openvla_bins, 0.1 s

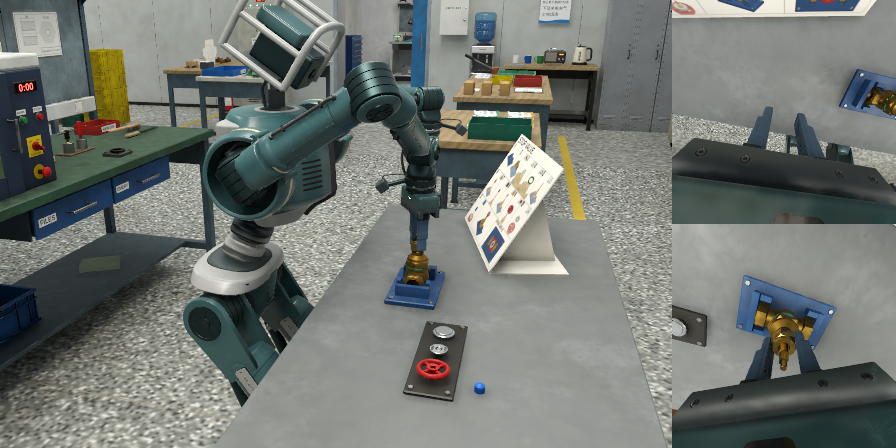R 184 41 1410, 0 95 32, -26 -31 91, 30. L 233 -116 1639, 0 94 33, -29 31 -90, 32. Base. Camera 1434, -1 -95 -32

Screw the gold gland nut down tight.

128 128 128 128 128 128 41 128 128 128 128 128 128 74 128 128 128
